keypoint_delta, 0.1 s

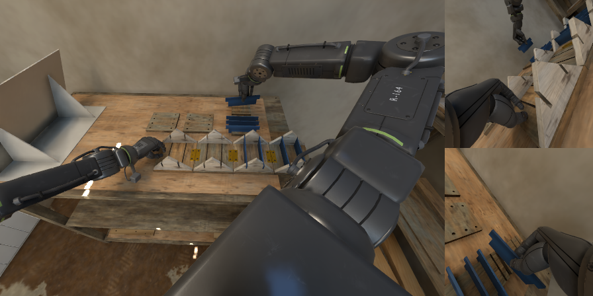R 80 391 579, 0 100 0, -27 0 96, 0, tips 13 31 104, 17 44 106, 4 43 104, -11 40 103, -23 41 91. L -222 490 381, 22 91 36, -48 42 -77, 0, tips 13 -30 104, 13 -49 105, 5 -37 62, -8 -34 56, -18 -33 50. Base. Head -44 50. Camera 527, 0 77 64, 100 0 0

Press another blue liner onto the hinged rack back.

R491497474501500499494500496t501513495i500494497m500500500r501498499l500500500 L500504501494505490505496508t497511502i500500500m499500500r500500500l500500500 B500500500
